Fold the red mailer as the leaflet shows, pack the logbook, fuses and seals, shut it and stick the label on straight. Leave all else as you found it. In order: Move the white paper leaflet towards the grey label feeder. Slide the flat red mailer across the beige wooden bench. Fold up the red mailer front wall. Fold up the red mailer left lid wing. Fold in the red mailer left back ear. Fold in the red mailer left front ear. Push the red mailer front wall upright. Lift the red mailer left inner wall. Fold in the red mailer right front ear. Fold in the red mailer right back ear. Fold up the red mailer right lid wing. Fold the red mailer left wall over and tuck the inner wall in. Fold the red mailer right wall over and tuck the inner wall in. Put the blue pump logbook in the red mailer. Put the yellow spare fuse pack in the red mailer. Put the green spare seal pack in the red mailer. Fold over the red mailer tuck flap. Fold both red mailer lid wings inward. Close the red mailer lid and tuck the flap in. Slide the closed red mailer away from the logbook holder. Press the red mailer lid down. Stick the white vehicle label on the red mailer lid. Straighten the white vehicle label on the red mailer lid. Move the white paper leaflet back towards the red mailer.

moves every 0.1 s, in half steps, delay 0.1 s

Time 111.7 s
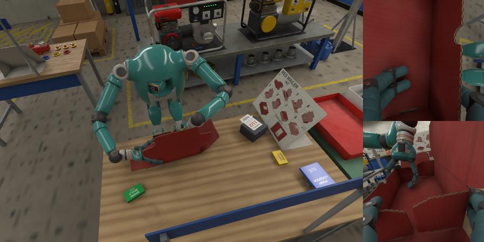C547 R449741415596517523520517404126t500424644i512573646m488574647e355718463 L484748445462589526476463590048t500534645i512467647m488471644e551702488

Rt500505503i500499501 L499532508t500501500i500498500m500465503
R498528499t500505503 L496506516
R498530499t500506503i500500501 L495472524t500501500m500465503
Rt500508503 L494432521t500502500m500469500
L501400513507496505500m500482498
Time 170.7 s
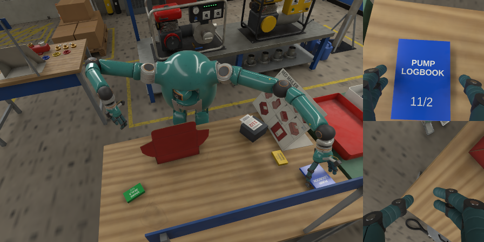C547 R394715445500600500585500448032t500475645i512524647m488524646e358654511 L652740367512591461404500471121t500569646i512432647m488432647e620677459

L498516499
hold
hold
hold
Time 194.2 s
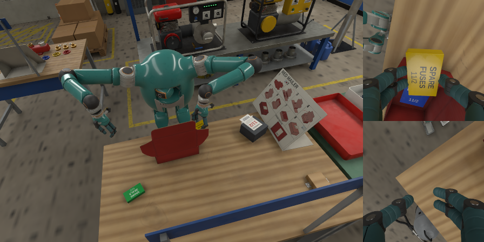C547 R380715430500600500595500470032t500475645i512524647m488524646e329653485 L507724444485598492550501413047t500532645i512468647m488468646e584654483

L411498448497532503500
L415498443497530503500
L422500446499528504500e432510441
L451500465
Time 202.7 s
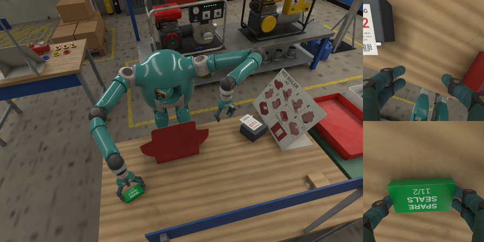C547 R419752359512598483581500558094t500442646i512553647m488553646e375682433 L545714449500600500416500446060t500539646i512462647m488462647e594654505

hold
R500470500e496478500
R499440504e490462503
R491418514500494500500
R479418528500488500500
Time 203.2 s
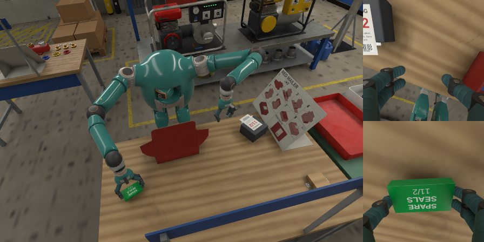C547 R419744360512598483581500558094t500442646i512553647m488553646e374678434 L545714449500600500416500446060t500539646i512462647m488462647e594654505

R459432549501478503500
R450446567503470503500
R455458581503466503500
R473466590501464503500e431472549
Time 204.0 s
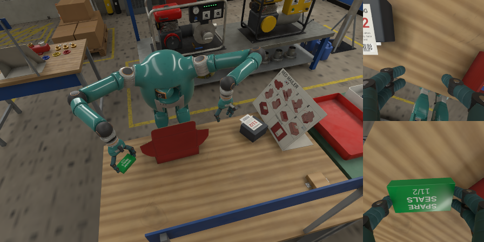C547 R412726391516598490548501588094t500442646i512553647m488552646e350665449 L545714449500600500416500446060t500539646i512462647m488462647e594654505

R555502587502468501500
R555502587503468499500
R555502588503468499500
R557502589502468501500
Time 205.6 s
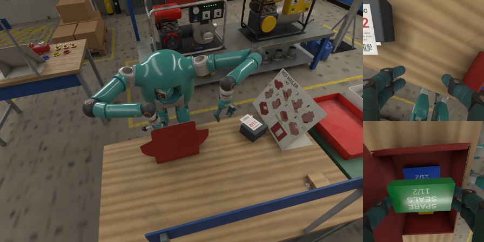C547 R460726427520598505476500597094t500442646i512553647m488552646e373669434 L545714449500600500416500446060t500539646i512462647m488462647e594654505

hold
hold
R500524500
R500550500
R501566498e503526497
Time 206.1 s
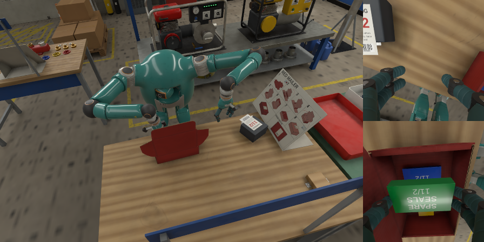C547 R460729427520598505476500597094t500442646i512553647m488552646e373670434 L545714449500600500416500446060t500539646i512462647m488462647e594654505

R499566497
R498564499
R501556498499500502500
R501544496
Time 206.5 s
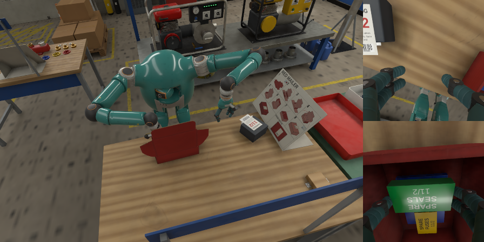C547 R459743427520598505476499597094t500442646i512553647m488552646e373676434 L545714449500600500416500446060t500539646i512462647m488462647e594654505

R500528496
R498514499
hold
hold
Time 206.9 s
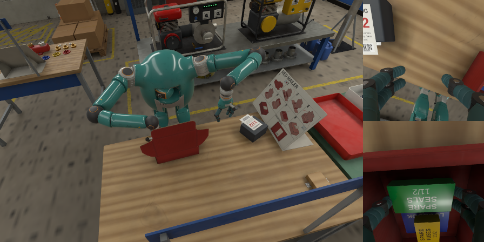C547 R460747426520598505476500597094t500442646i512552647m488552646e374680434 L545714449500600500416500446060t500539646i512462647m488462647e594654505

hold
R500500500500500500500 L500500500
hold
hold
hold
R500500500
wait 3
Rt500511501i500493501m500492501
Rt500503500i500498500m500498500
Rt500499500i500501500m500501500
Rt500498500i500502500m500502500
Rt500497500i500503500m500503500
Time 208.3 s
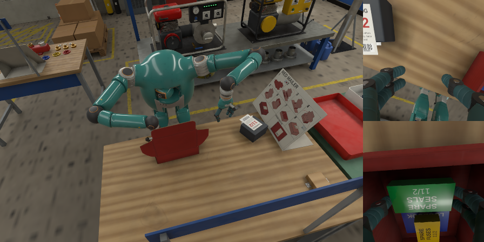C547 R460747426520598505476499597098t500439645i512555647m488555646e374680434 L545714449500600500416500446060t500539646i512462647m488462647e594654505

Rt500496500i500505500m500505500
Rt500496500i500506500m500507500
Rt500499500m500505500
Rt500501500
Rt500502500
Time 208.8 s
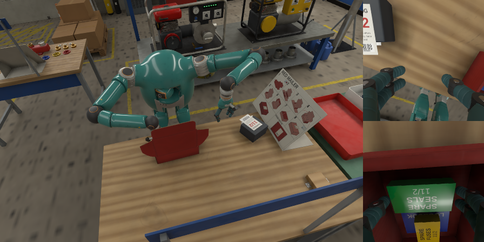C547 R460747426520598505476500597108t500437645i512561647m488561646e374680434 L545714449500600500416500446060t500539646i512462647m488462647e594654505

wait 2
R500498500
R500482500
R500460500
R499434502
R499418504
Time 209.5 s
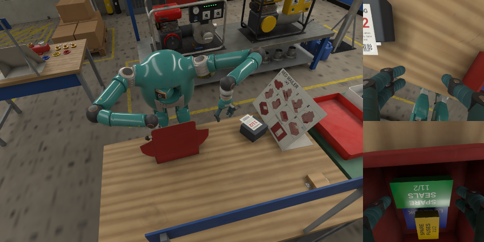C547 R460743426520598505476500597107t500437645i512561647m488561646e374677434 L545714449500600500416500446060t500539646i512462647m488462647e594654505

R496410516
R494418528
R496448522e496468505
R498482510e497484503
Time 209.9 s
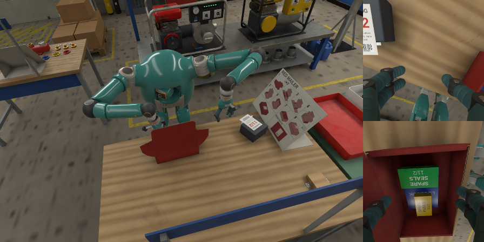C547 R459725429520598505476500597107t500437645i512561647m488561646e372669435 L545714449500600500416500446060t500539646i512462647m488462647e594654505

hold
hold
hold
hold
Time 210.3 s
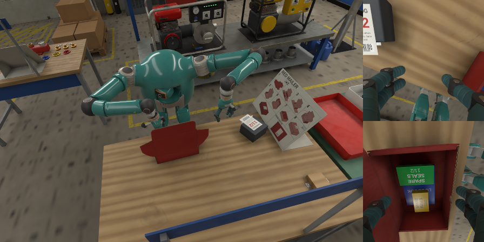C547 R459723430520598505476500597107t500437645i512561647m488561646e372667435 L545714449500600500416500446060t500539646i512462647m488462647e594654505

B497499501
B487495505
B472490511
B459484516
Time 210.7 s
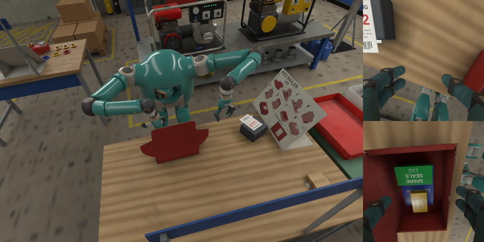C547 R458724434519598506475499597107t500437645i512561647m488561646e371667439 L544715455500600501417500444060t500539646i512462647m488462647e592654513

B450481519
B445479521
B446479521
B451481520
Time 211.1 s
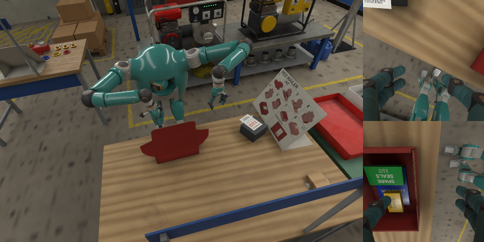C547 R452723454519598506470500595107t500437645i512561647m488561646e367667451 L537714479500600500420500440060t500539646i512462647m488462647e584654534

B460485516
B473489511
B487495506
hold
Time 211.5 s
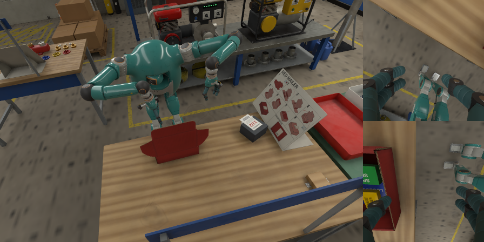C547 R447723469519598507466500594107t500437645i512561647m488561646e362667463 L531714497500600500423500437060t500539646i512462647m488462647e575654557

hold
hold
hold
hold
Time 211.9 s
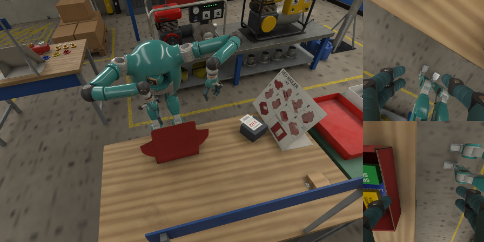C547 R448723468519598507465500594107t500437645i512561647m488561646e362667463 L532714496500600500423500437060t500539646i512462647m488462647e574654558

hold
hold
R500502489500502500500t500506500i500494500m500493500 L493484461502484524500t500494500i500506500m500506500
R501504479t500512500i500488500m500487500 L485470426506466547500t500488500i500512500m500512500
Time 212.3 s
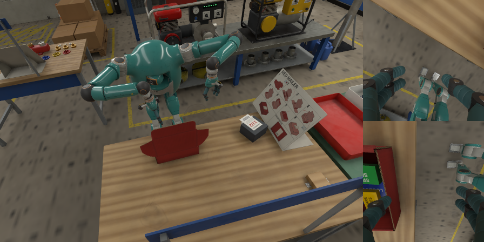C547 R448723468519598507466500594107t500438645i512561647m488561646e362667463 L532714496498600500423499436059t500539646i512462647m488462647e574654558

R502506473501504498500t500511500i500488500m500487500 L483464408507460556500t500488500i500512500m500512500
R502506473t500508500i500488500m500487500 L483466408506460558500t500496499i500503499m500503499
R501504475501504498500t500505500i500488500m500487500 L482464410506460558500t500488497i500509498m500509498
R503504475t500504500i500488500m500487500 L482464415505460555500t500496499i500503499m500503499
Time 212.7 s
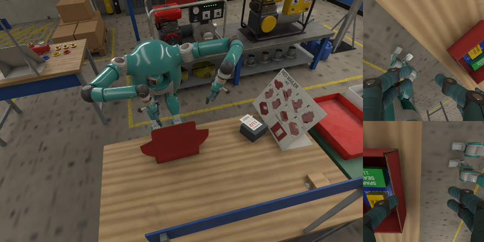C547 R448724462520598507468500595076t500450645i512544647m488543646e362668463 L526705474453588498456474414035t500526645i512474646m488474646e573657548

R503506475501504498500t500506500i500488500m500488500 L481466412505458555500t500491498i500508499m500507499
R503506475t500508500i500488500m500488500 L481468412506458558500t500501501i500500501m500500501e495524466
R501506475498502499500t500509500i500488500m500488500 L481468414506460558500t500504501m500499501e493524467
R501504475498504499500t500512500i500495500m500495500 L479468413506460558500t500505502i500497501
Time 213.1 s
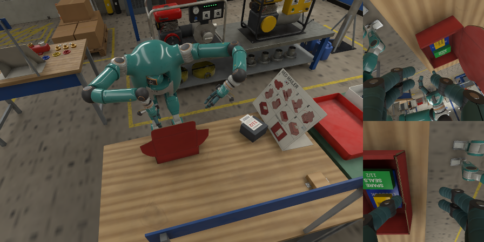C547 R449725457521598507470500595057t500457645i512532647m488530646e362669463 L522698457427566485491468406026t500521644i512478646m488478646e572661542

R501504475501504498500t500512500i500495500m500495500 L479468413505460555500t500503501
R503504475501504498500t500512500i500496500m500498500 L478466415505458555500i500499500
R503506475501504498500t500502500m500497500 L476468414506458558500
R503506475t500509498i500490498m500491498 L474468414506460558500
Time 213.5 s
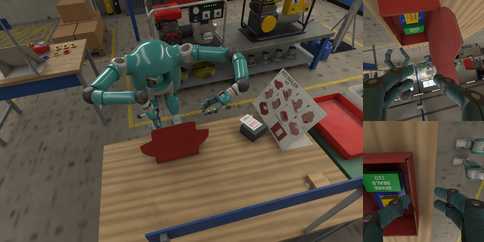C547 R450727452522597506473500596037t500471645i512525647m488525646e363670463 L517690438414533462532478408032t500525645i512476647m488477646e570668535

R502504473501502498500t500502500i500499500m500499500 L474466414504460557500
R501504475501504498500t500509498i500495498m500496499 L478468421504462553500
Rt500500501i500504501m500504501 L486482452505474534500
R501502496
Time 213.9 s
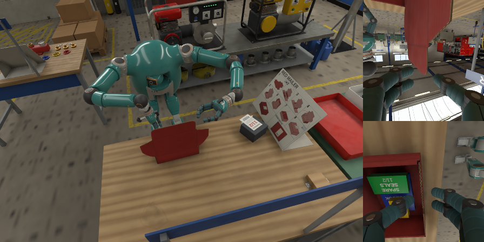C547 R450728446523597507475499597026t500477644i512520645m488520646e363672462 L512683420420502440560501420032t500525645i512476647m488477646e568678530

L500498500
L500500500498500499500
hold
R498504499t500504500i500495500m500496500e502492501 L497500497500500500500t500496500i500504500m500504500
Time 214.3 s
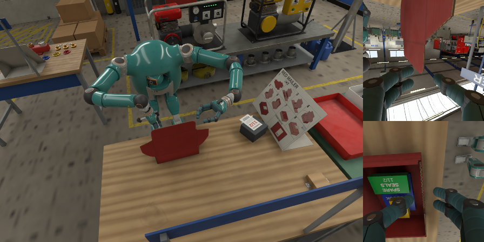C547 R450728446523597506475500597032t500475646i512524647m488524646e364672462 L512682419422501438562502422032t500525645i512476647m488477646e568679530

R498518493t500505500 L482500480502500501500t500495500i500505500
R499534485t500505500i500494500m500495500 L467500462504500501500t500495500i500505500m500505500
R498544489t500505500i500494500m500495500 L462504465t500495500i500505500m500505500
R498536493t500504500m500495500 L469498480t500496500i500505500m500505500
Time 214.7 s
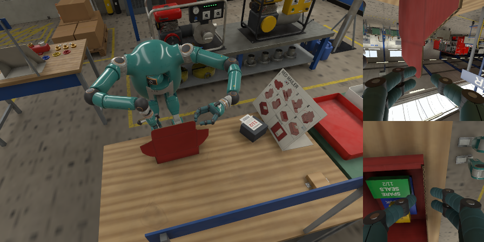C547 R450733444523597507475499597022t500480646i512518647m488519646e364673462 L508683414422501438562504422022t500520645i512481647m488481646e565679525

R500532500t500503499i500497499m500498499 L472498490t500497499i500503499m500502499
R500530500t500508497i500494498m500495498 L474498490t500491497i500507498m500506498
R500520500t500501500i500499500m500499500 L481500493t500498500i500501500m500501500
Rm500500501 Lt500496498i500503499m500503499
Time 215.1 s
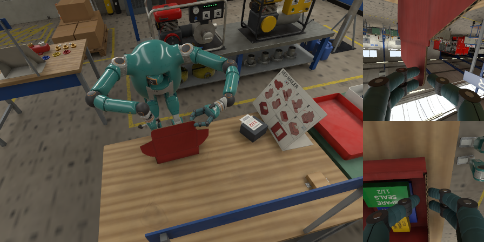C547 R450740444523597506475500597011t500487644i512514646m488514645e364677462 L502682411421501438562504422010t500513644i512487645m488486645e562680521

Ri500502501 Lt500504501i500498501m500498501
Ri500501500 Lt500503501
Lt500503502
hold
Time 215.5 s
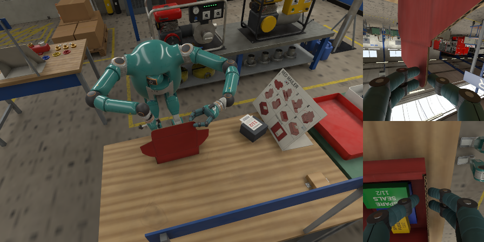C547 R450740444524597506475500597014t500484645i512515647m488515646e364677462 L501682411422501438562504422013t500516645i512485646m488485646e562680521

hold
hold
L502500501
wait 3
Rt500504500i500495500m500495500 Lt500495500i500504500m500504500
hold
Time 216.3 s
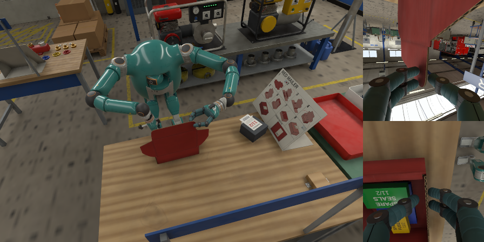C547 R450740444524597506475500597014t500484645i512515647m488515646e364677462 L502682411422501438562504422014t500516646i512485646m488485646e562680521

Rt500505500i500495500m500495500 Lt500495500i500505500m500504500
Rt500504500i500501500m500501500 Lt500495500i500505500m500504500
Rt500504500 Lt500495500i500505500m500504500
Rt500504500 Lt500499500i500500499m500504500
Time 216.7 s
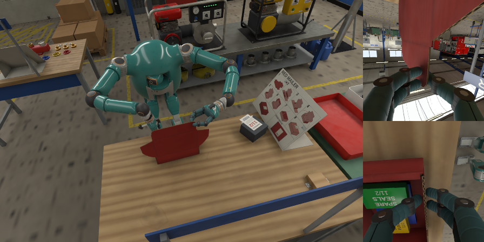C547 R450740444523597506475500597005t500490645i512512647m488512647e364677462 L502682411422501438562504422003t500510646i512490647m488490646e562680521

Rt500500499i500498500m500498500 Lt500495498i500504498m500503499
Rt500505497i500493498m500493498 Lt500486493i500511495m500509496
Rt500502501i500496500m500496500 Lt500478487i500517492m500515492
Rt500500501i500498499m500498499 Lt500476486i500518491m500517491
Rt500509496i500492497m500492497 Li500518492
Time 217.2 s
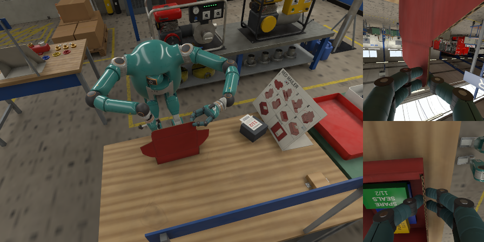C547 R450740444524597506475500597001t500493645i512510647m488511647e364677462 L502682411421501438562504422000t500508645i512492646m488492646e562680521

Rt500518489i500486493m500485493
Rt500521487i500483492m500483492
Ri500484492
Rt500521487i500483492m500483492
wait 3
L500502506484500496500
L496506518459504489500
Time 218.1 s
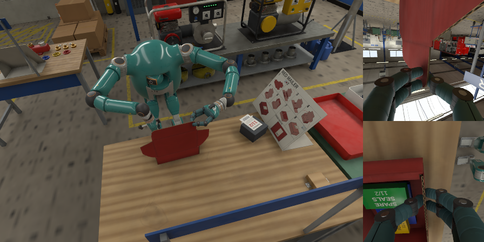C547 R450740444523597506475500597000t500495644i512509646m488509646e364677462 L502682412421501438562502421000t500508645i512492646m488492646e562680521

L493508525440506482500
L494510528435508480500e495562507
L495514526434510478500m500514493e488552498
L494518523436514472500i500520491m500512495
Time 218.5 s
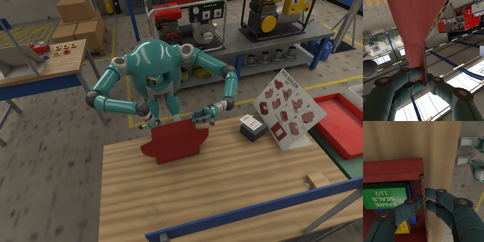C547 R450740444523597506475500597000t500495644i512509646m488509646e364678462 L500683417417486446555463425000t500508645i512490646m488495644e562691522

L494520521437518468500
L494522521440520467500i500521490m500509496
L495524519443516464500
L494526515445514458500
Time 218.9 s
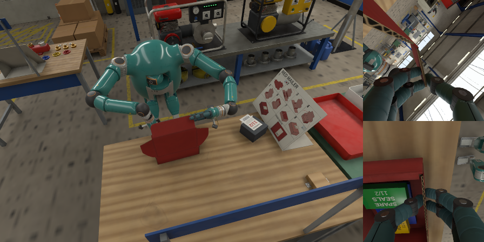C547 R450740444524597506475500597000t500495644i512509646m488509646e364677462 L499685423408485464533423445000t500508645i512490647m488496644e557696519

L494528515445512454500
L494528515447512453500
L495528513446508455500
L496528511443504458500
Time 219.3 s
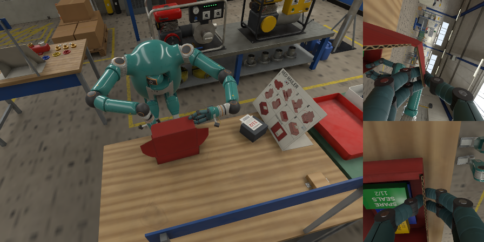C547 R450740444523597506475500597000t500495644i512509646m488509646e364678462 L498690426403504475502402479000t500507645i512490647m488495645e555693516

L497530509440500461500e521496523
L497530508438498464500e524502528
L498532506436498470500i500522489m500512495
L499530502433500479500
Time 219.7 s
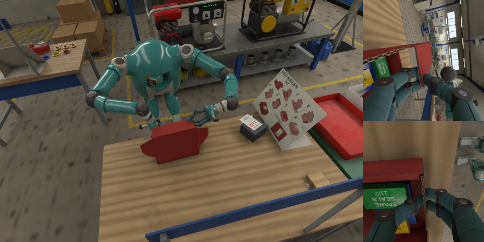C547 R450740444523597506475500597000t500495644i512509646m488509646e364678462 L497697429406518470475406522000t500506644i512490647m488494645e559692519

L501532496430502487500
L502530494431504491500
L502524494447504493500
L501512498474502497500t500479488i500523487
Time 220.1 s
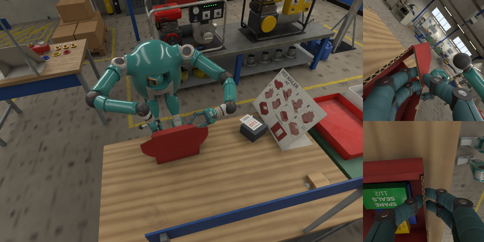C547 R450740444523597506475500597000t500495644i512509646m488509646e364678462 L498703428407510465468430564000t500506644i512490647m488494645e558702522

hold
hold
Ri500484493
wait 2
Rt500511494i500492497m500491497 L498490499530498505500t500489495i500512495m500506498
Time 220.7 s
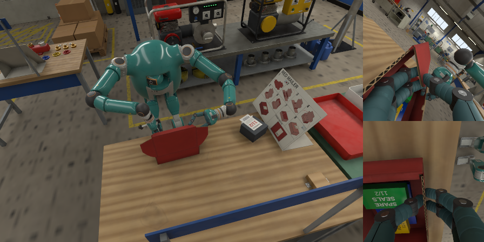C547 R450740444523597506475500597000t500495644i512509646m488509646e364678462 L498704428407509465468435569000t500506644i512490647m488494645e557705522

Rt500501500i500499500m500499500 L499480502560496510500t500501500i500501500m500501500
Rt500499500i500501500m500501500 L499476504572494512500t500501500i500498500m500499500
Rt500498500i500503500m500503500 L497478501574494513500t500502500i500497500m500497500
Rt500497499i500504499m500504499 L500476496573498516500t500502500i500496500m500496500e493452478
